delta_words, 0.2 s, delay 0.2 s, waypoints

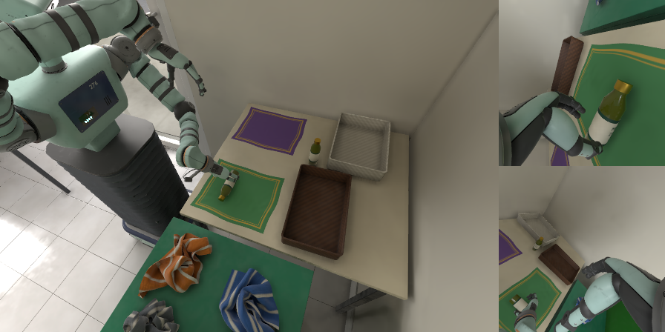R -191 350 543, 0 100 0, 92 0 -38, 81, tips 13 -10 103, 18 89 104, 3 90 105. L -140 776 542, 16 91 39, -92 -1 39, 53, tips 13 -6 104, 18 -72 105, 3 -72 105. Base. Camera 838, -5 79 61, 100 7 0

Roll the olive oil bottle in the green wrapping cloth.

R right 1 tipaway 0 L left 14 down 1 away 30 tipnear 10 cw 3 tipleft 5 open 1t500500500i500500500m500500500 B500500500
